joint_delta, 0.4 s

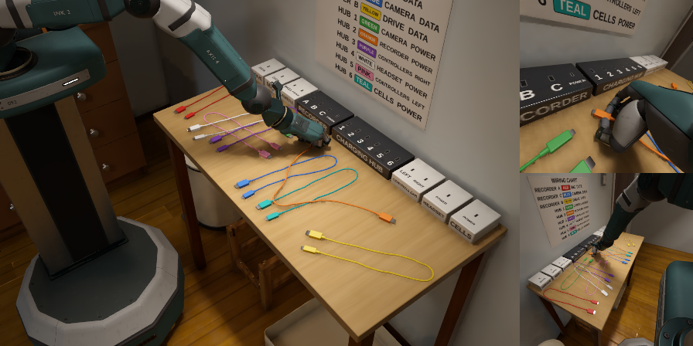R joints -58 78 70 -12 37, 411 614 -4, -20 37 -91, 88 48 0, 0, tips 18 36 106, 19 58 107, 6 45 63. Torso joints 699. Base. Camera 1234 -83 897, -62 39 -68, 57 82 -5

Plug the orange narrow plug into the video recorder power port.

R499505498492505499t501511494i502490496m500500500
